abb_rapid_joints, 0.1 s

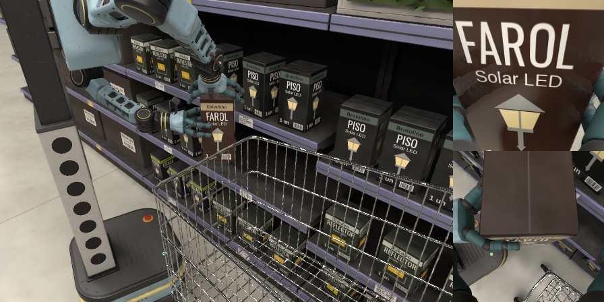R joints -10 108 -24 137 100 -15 61, 364 -219 481, 34 54 -77, 85 -53 0, 112, tips 19 -83 121, 19 83 120, -19 83 120, -19 -83 120. L joints -11 -4 -58 75 63 37 22, 362 -151 363, 90 -42 -9, -42 -91 0, 112, tips 18 62 131, 19 -80 123, -19 -76 125, -19 61 131. Torso joints 729. Camera -69 -1155 906, 38 77 -52, 89 -46 -3
T_ROB_R: MoveAbsJ [-9.7,108.3,-24.1,137.0,99.5,-15.3,60.8], vmax, fine, tool0;
T_ROB_R: g_MoveTo 111.7;
T_ROB_R: Set_thumb [18.6,-83.2,120.7];
T_ROB_R: Set_index [18.6,83.3,120.5];
T_ROB_R: Set_middle [-18.6,83.4,120.4];
T_ROB_R: Set_ring [-18.6,-83.4,120.4];
T_ROB_L: MoveAbsJ [-11.4,-3.8,-58.2,75.5,63.1,37.5,21.9], vmax, fine, tool0;
T_ROB_L: g_MoveTo 111.7;
T_ROB_L: Set_thumb [18.5,62.3,130.8];
T_ROB_L: Set_index [18.6,-80.3,123.3];
T_ROB_L: Set_middle [-18.6,-75.8,124.6];
T_ROB_L: Set_ring [-18.6,60.6,131.5];
Set_torso [728.7];

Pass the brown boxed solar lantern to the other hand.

T_ROB_R: MoveAbsJ [-22.6,98.9,-10.7,134.3,85.9,-21.6,69.8], vmax, fine, tool0;
T_ROB_R: Set_thumb [18.6,-80.0,123.1];
T_ROB_R: Set_index [18.6,79.2,123.7];
T_ROB_R: Set_middle [-18.6,79.2,122.9];
T_ROB_R: Set_ring [-18.6,-79.2,122.9];
T_ROB_L: MoveAbsJ [-11.2,-3.7,-58.5,75.4,62.8,37.8,22.3], vmax, fine, tool0;
T_ROB_L: g_MoveTo 111.0;
T_ROB_L: Set_thumb [18.5,58.4,131.8];
T_ROB_L: Set_index [18.6,-78.8,124.2];
T_ROB_L: Set_middle [-18.6,-44.9,133.6];
T_ROB_L: Set_ring [-18.6,37.9,135.4];
